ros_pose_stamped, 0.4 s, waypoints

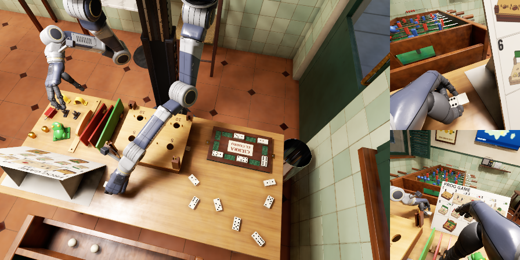R 330 -272 1054, 30 40 -86, 95 -23 22, 96, tips 15 -12 123, 21 106 124, 4 106 125, -13 107 122, -28 104 102. L 610 -118 815, -8 -46 -88, -99 16 0, 10, tips 15 -28 124, 16 -63 125, 6 -43 72, -10 -40 64, -21 -39 57. Base. Camera 833 253 1789, -48 -3 -88, -9 100 2
right_pose: {position: {x: 0.3302, y: -0.2718, z: 1.0538}, orientation: {x: -0.742, y: -0.618, z: -0.252, w: 0.062}}
right_gripper: {position: 0.0960}
right_thumb: {thumb_x: 0.0149, thumb_y: -0.0120, thumb_z: 0.1231}
right_index: {index_x: 0.0211, index_y: 0.1056, index_z: 0.1242}
right_middle: {middle_x: 0.0039, middle_y: 0.1063, middle_z: 0.1253}
right_ring: {ring_x: -0.0126, ring_y: 0.1067, ring_z: 0.1216}
right_little: {little_x: -0.0282, little_y: 0.1043, little_z: 0.1022}
left_pose: {position: {x: 0.6097, y: -0.1185, z: 0.8145}, orientation: {x: 0.629, y: -0.739, z: 0.156, w: 0.184}}
left_gripper: {position: 0.0099}
left_thumb: {thumb_x: 0.0150, thumb_y: -0.0283, thumb_z: 0.1241}
left_index: {index_x: 0.0159, index_y: -0.0630, index_z: 0.1249}
left_middle: {middle_x: 0.0063, middle_y: -0.0433, middle_z: 0.0716}
left_ring: {ring_x: -0.0097, ring_y: -0.0403, ring_z: 0.0636}
left_little: {little_x: -0.0209, little_y: -0.0392, little_z: 0.0572}
base: {forward: 0.0000, left: 0.0000, turn_left: 0.000}

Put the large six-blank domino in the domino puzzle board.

right_pose: {position: {x: 0.3300, y: -0.2718, z: 1.0539}, orientation: {x: -0.742, y: -0.618, z: -0.253, w: 0.061}}
left_pose: {position: {x: 0.6123, y: -0.1009, z: 0.8891}, orientation: {x: 0.628, y: -0.739, z: 0.156, w: 0.185}}
left_gripper: {position: 0.0000}
left_thumb: {thumb_x: 0.0169, thumb_y: -0.0453, thumb_z: 0.1192}
left_index: {index_x: 0.0182, index_y: -0.0479, index_z: 0.1204}
left_middle: {middle_x: 0.0063, middle_y: -0.0433, middle_z: 0.0669}
left_ring: {ring_x: -0.0096, ring_y: -0.0402, ring_z: 0.0594}
left_little: {little_x: -0.0204, little_y: -0.0392, little_z: 0.0545}
base: {forward: -0.0001, left: 0.0001, turn_left: 0.000}
